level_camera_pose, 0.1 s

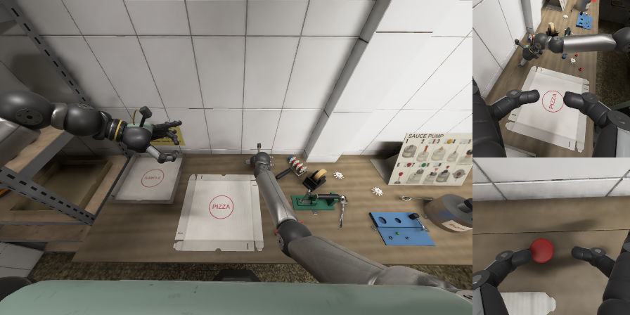R 123 748 606, 1 80 60, 100 -3 3, 50, tips 0 -34 130, 23 101 131, 0 33 132, -23 103 129. L -184 364 352, 79 58 17, 21 0 -98, 29, tips 0 25 129, 23 -101 130, 0 -22 131, -23 -103 129. Base. Camera 1652, 0 76 65, 100 0 0
R531687402501580560600497503050t500500500i500500500m500500500r500500500 L454591338579558517521500402029t500500500i500500500m500500500r500500500 B500500500

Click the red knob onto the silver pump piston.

R530689402500580560600497503051t500499500i500503497r500499500 L454591338579559517521500402030t500501500i500499499r500501501
